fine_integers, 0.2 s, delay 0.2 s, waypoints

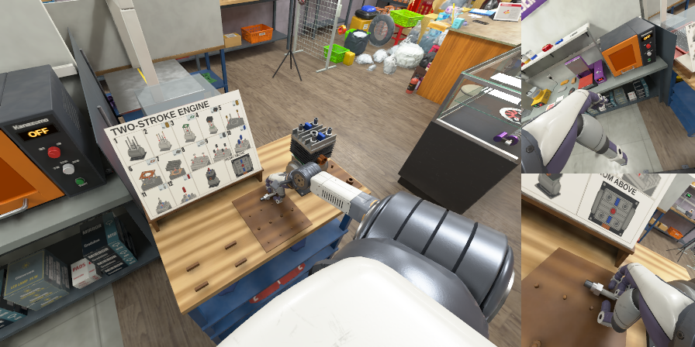R 472 -472 5, 5 20 -98, 96 -26 -1, 13, tips 17 28 106, 17 67 108, 7 43 74, -10 41 66, -21 39 59. L 395 467 514, 0 -17 -98, -100 -1 0, 96, tips 15 12 123, 21 -106 124, 4 -106 125, -13 -107 122, -28 -104 102. Base. Head -44 47. Camera 107 -55 725, 49 -48 -73, -70 -72 0
47208,-47182,476,-23825,-18203,-2488,1254,1707,2754,10642,1744,6696,10768,657,4321,7445,-1000,4062,6627,-2102,3875,5926,39530,46672,51395,21370,-21250,1872,9600,1502,1197,12309,2112,-10565,12424,400,-10618,12530,-1256,-10691,12154,-2816,-10436,10223,0,0,0,-7696,8189

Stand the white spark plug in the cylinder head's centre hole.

47190,-47086,512,-23827,-18198,-2486,372,1707,3254,10642,1865,5842,10783,658,4324,7458,-1005,4069,6629,-2075,3863,5920,39509,46690,51324,21366,-21290,1839,9600,1501,1197,12309,2112,-10564,12424,400,-10618,12530,-1257,-10691,12154,-2816,-10436,10223,0,5,1,-7617,8203
